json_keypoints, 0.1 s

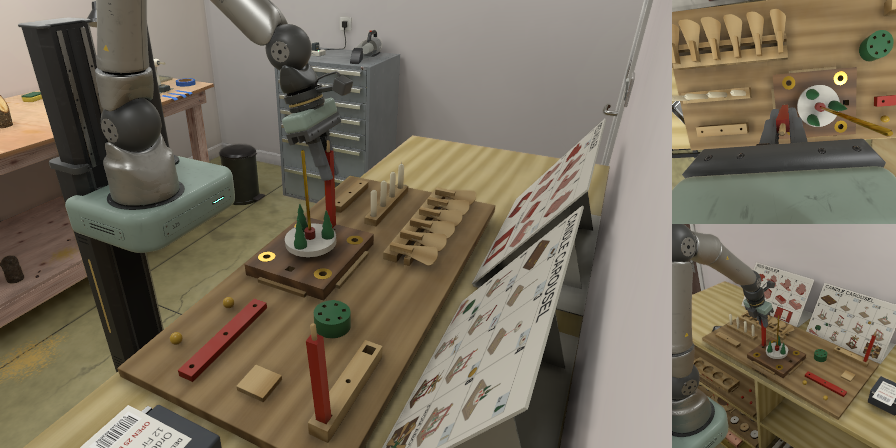R 480 55 1023, 31 3 -95, 0 -100 -3, 13. Base. Camera 903 -687 1381, -42 77 -48, 88 48 -1
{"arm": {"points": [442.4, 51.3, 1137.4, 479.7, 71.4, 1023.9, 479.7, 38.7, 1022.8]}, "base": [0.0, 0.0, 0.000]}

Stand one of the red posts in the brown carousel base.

{"arm": {"points": [442.1, 53.2, 1132.9, 478.9, 65.9, 1019.0, 478.7, 45.9, 1018.4]}, "base": [0.0, 0.2, 0.000]}
